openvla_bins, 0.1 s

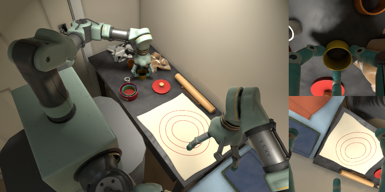R 227 161 686, -2 60 80, -55 -67 50, 142, tips 0 -82 147, 71 41 147, -71 41 147. L -12 -129 1179, -2 60 80, -7 -80 60, 49, tips 0 34 146, 27 -16 146, -28 -16 146. Base. Camera 1732, 2 -60 -80

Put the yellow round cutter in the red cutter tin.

128 128 128 128 128 128 255 128 128 128 128 128 128 128 128 128 128 126 126 128 128 128 61 128 128 128 128 128 128 128 128 128 128 128 128
